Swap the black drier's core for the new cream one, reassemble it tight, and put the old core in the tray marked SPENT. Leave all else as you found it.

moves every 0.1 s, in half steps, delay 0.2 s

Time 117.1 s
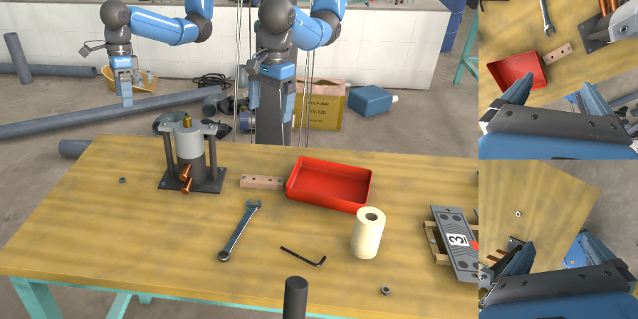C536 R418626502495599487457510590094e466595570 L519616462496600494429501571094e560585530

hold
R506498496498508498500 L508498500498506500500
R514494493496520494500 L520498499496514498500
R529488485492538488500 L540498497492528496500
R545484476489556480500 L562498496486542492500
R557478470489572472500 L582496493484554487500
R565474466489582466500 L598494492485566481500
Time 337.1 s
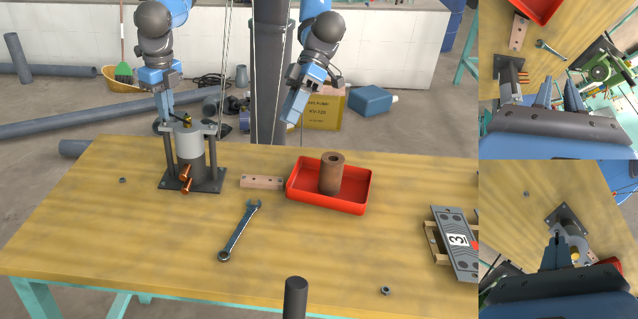C536 R455617461500600500572500569005e458563541 L528612445459574447529456415026e557595551

R496506500500536500500
R498506500500518502500
hold
hold
R498500500500514500500
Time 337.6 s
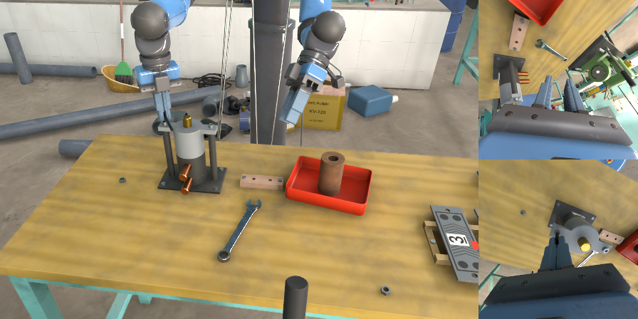C536 R454617461500600500592500538005e458562541 L528612445459574447529456415026e557595551

R496500500500532500500
R494500500500556500500
R492500500500576500500
R492500502500584500500
R492500504500586500500
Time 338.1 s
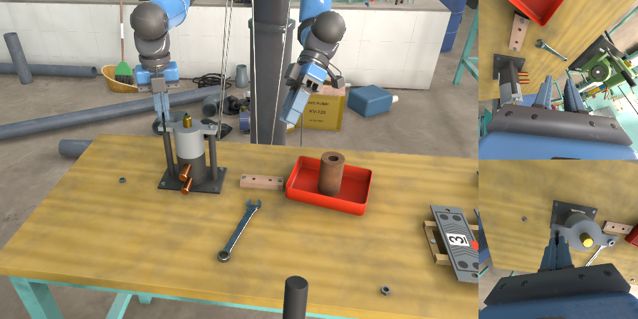C536 R453617461500600500600500499005e457562540 L528612445459574447529456415026e557595551

R492500504500586500500
R494500506500586500500
R494500506500586502500
R496500508500582500500
R498500506500564500500
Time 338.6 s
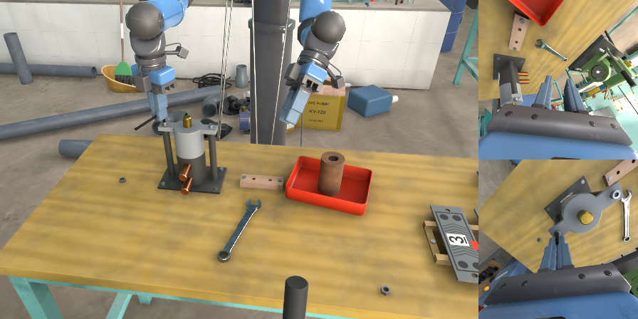C536 R451617461500600500573500432005e456563541 L528612444459574447529456415026e557595551

R498500504500542500500
R500500502500522500500
R500500502
hold
hold
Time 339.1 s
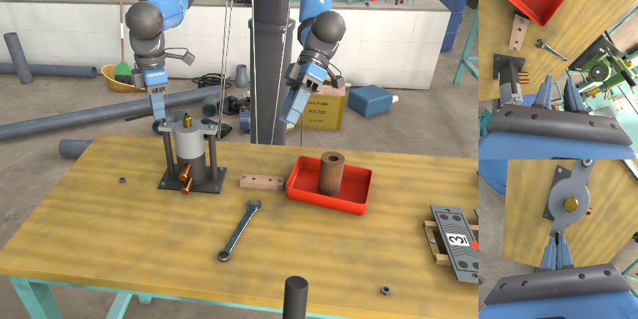C536 R451617462499600500539500408005e456564542 L528612445459574447529456415026e557595551

R500500502500512498500
R500500504500526498500
R500500506500542498500
R500500506500556498500
R500500506500550500500
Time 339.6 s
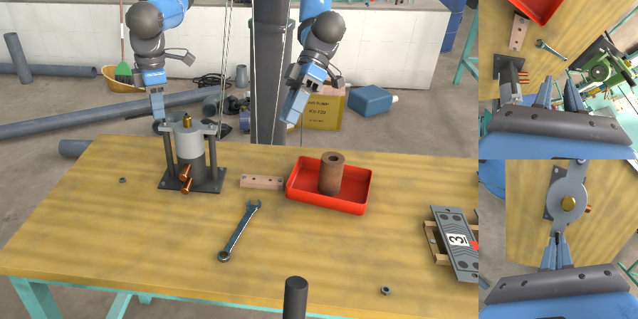C536 R451617463500600500522500402005e456565543 L528612444459574447529456415026e557595551

R500500504500534500500
R500500502500518498500
hold
R500500502
hold
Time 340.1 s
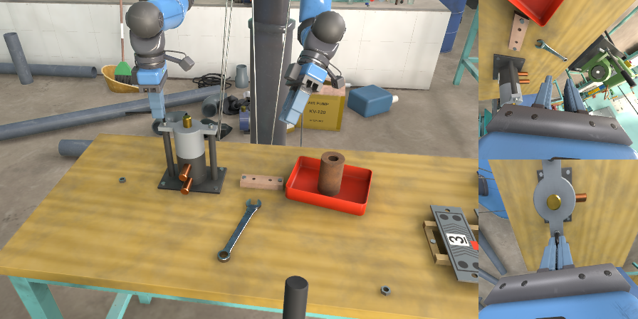C536 R451617463500600500497500400006e456565543 L528612444459574447529456415026e557595551

hold
R500500502500494500500
R500500500500484500500
R500500500500480500500
R500500498500480500500
R500496498500486500500
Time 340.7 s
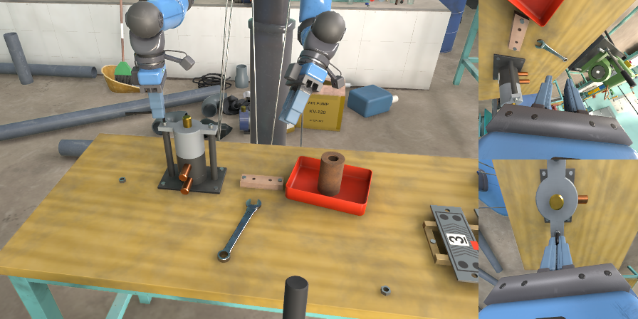C536 R451617463500600500507500400005e456565543 L528612445459574447529456415026e557595551

R500490500
R500486500
R502484500500496500500
R508488502500480500500
R518492505500458500500
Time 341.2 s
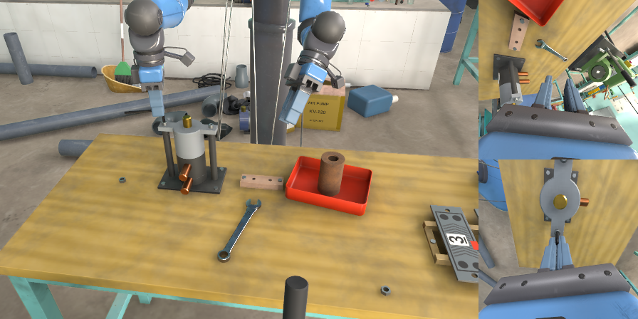C536 R451615463500600500516500401005e456564542 L528612444459574447529456415026e557595551

R530494507498428500500
R538494507498404500500
R544494510496394502500
R546492512496394504500
R546492512494394506500
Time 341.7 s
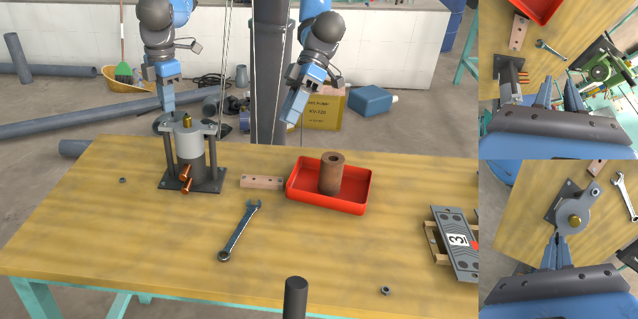C536 R460613465500600497582499443005e460567545 L528612444459574447529456415026e557595551

R546492508492394506500
R546496506492394510500
R546498504492394512500
R546500500490392514500
R544500496487394516500
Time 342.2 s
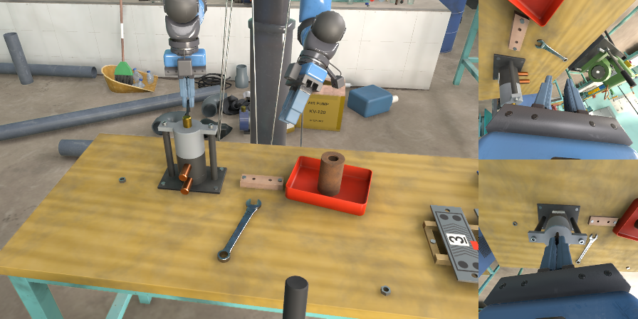C536 R472612467498599489596505529005e466572550 L528612445459574447529456415026e557595551

R542502494487394522500
R540504491485394525500
R536506491485396527500
R534506489485402529500
R526504493489426524500
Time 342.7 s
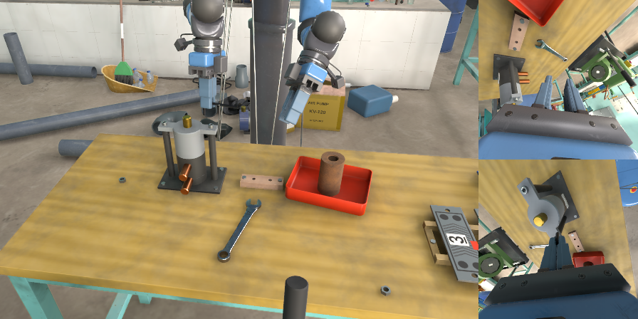C536 R484613464495596472514529595005e471577556 L528612445459574447529456415026e557595551

R514502495491454516500
R508502496494474510500
R504502500498486506500
R502500500500494502500
hold
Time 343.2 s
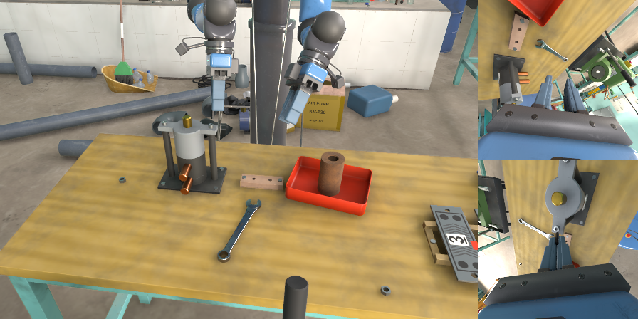C536 R488614463495593465479534592005e473579560 L528612445459574447529456415026e557595551

R500498500500500500500
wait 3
R496502496
R494506492
R492508492
R492508492
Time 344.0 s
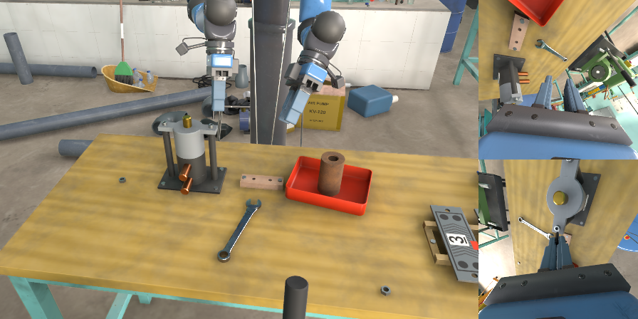C536 R487614463495593465478533592005e473578559 L528612445459574447529456415026e557595551

R496506494
R500508500
R500508502
R500506502
R500504502
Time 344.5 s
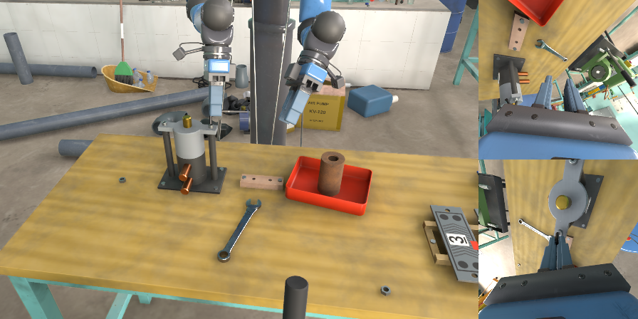C536 R486617461495593465478533592005e472578558 L528612444459574447529456415026e557595551

R502504506
hold
R504502504502500500500
R500502502514500499500
R498500500528500495500
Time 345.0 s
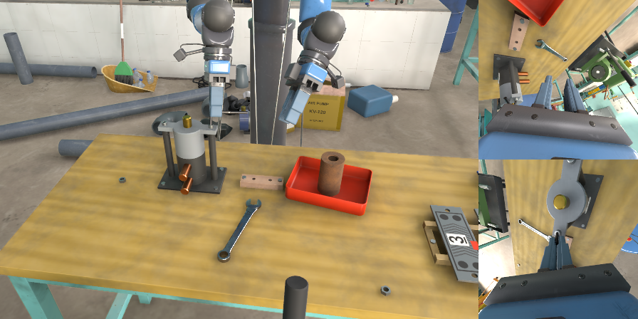C536 R486617462494593464478534592005e472579559 L528612444459574447529456415026e557595551

R498500498534500495500
R500500496532500495500
R500502494532504495500
R500500492530510495500
R498500492518532495500
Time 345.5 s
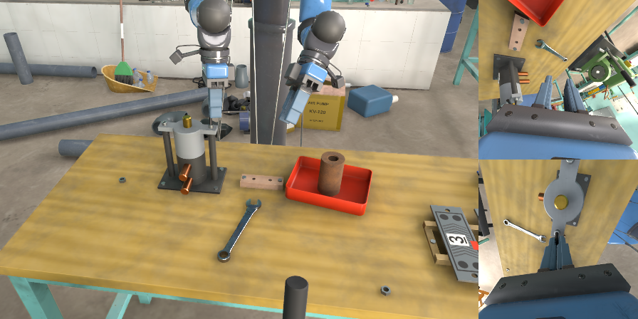C536 R486617461498599489479511597005e473564543 L528612445459574447529456415026e557595551

R500502492504554498500
R498500494500566500500
R498496494498572500500
R496496494498574500500
R496496494500572502500 L500498502
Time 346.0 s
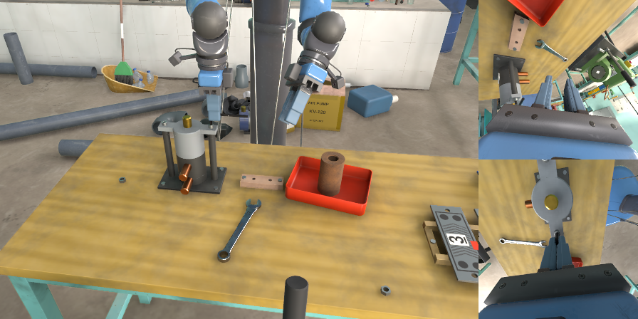C536 R486617459500600501522499597005e473557538 L528612444459574447529456415026e557595551

R496496494500572500500
R496496496500570500500
R496502498500554500500
R496506500500534502500
R498506500500518502500
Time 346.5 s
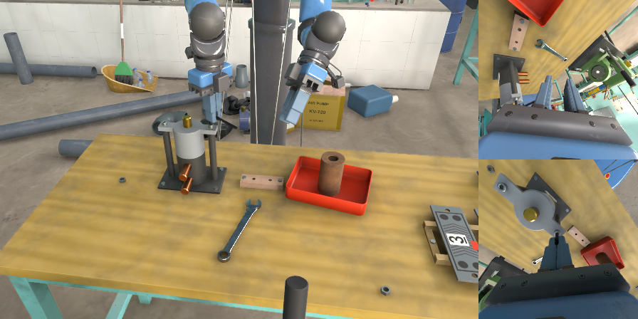C536 R485617457500600500578500563005e472555536 L528612444459574447529456415026e557595551

R500502500500506500500
hold
hold
R498500500500514500500
R498500500500532500500
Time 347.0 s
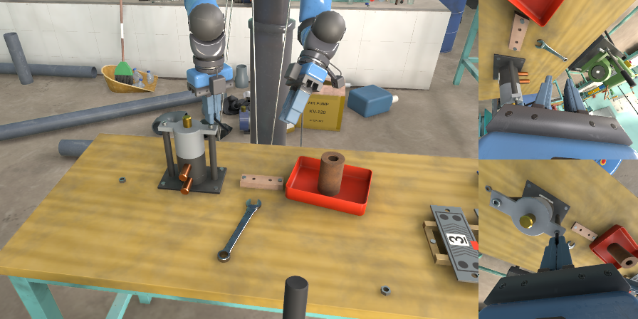C536 R485617457500600500585500553005e472554536 L528612445459574447529456415026e557595551

R496500500500556500500
R494500500500576500500
R492500502500584500500
R492500502500586500500
R492500504500586500500
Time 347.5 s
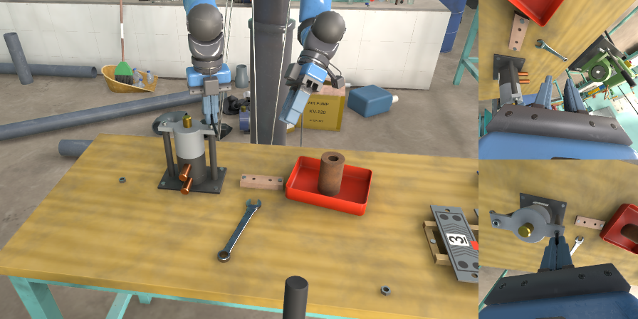C536 R483617456500600500600500499005e472554536 L528612444459574447529456415026e557595551

R494500504500586500500
R494502506500586500500
R496502506500582500500
R498500506500564500500
R500500504500542500500
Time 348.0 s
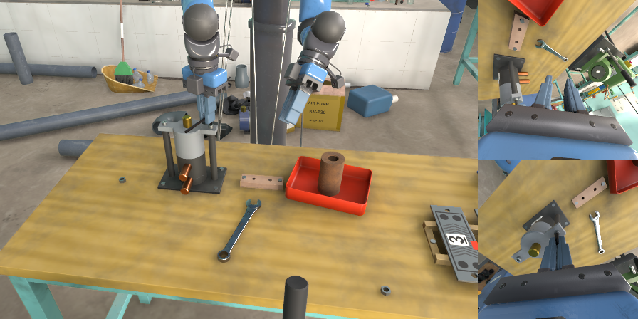C536 R481618457500600500574500433005e471556537 L528612445459574447529456415026e557595551

R500500504502522500500
hold
hold
R502500502500508498500
R502500502500518498500
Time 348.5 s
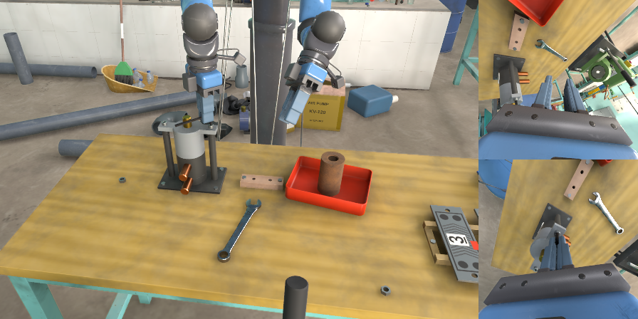C536 R481618458499600500552500415005e470557537 L528612444459574447529456415026e557595551

R500500504500532500500
R500500506500546500500
R502500506500552500500
R502500506500550498500
R502502504500540498500
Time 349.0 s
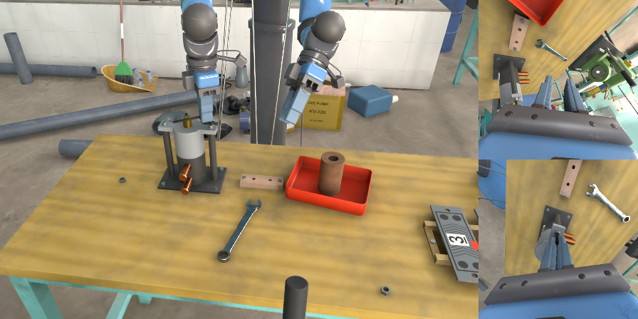C536 R480618458499600500526500403005e470558538 L528612444459574447529456415026e557595551

R502502504500528498500
hold
R502502502500506498500
hold
hold
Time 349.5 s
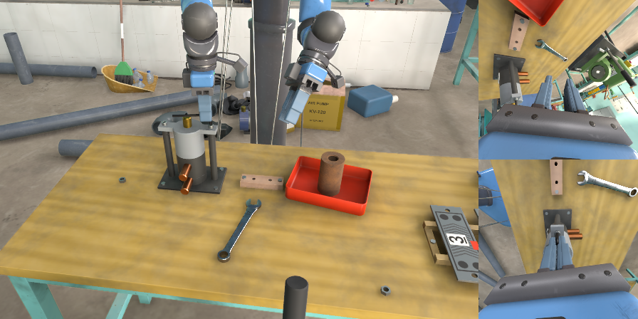C536 R480617459499600500502500400005e470559538 L528612445459574447529456415026e557595551

R502502502500508498500
R502502502500512498500
R502502502500514498500
R502502502500512498500
R502502502500508498500
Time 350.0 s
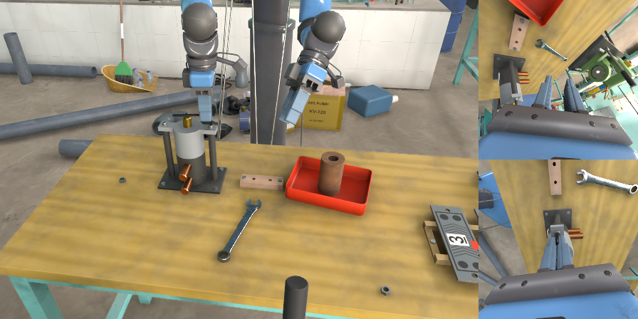C536 R480618459499600500496500400005e470559538 L528612445459574447529456415026e557595551

hold
hold
R502502500498496498500 L496500508496500494500
R502502500498488498500 L490500514494502488500
R500502500500484500500 L483498521491504484500
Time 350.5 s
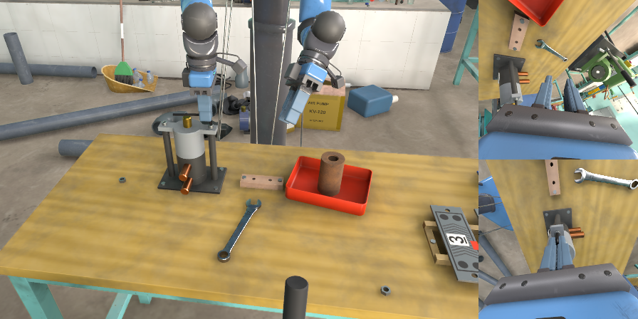C536 R480618459499600500494500400005e470559539 L528612445459574447529455415026e557595552

R500500500500482500500 L477498525489506480500
R500496500500488500500 L473500533485508473500
R500490500 L469498539483510467500
R500484500 L460496547477512461500
R500482500 L456496552474516457500
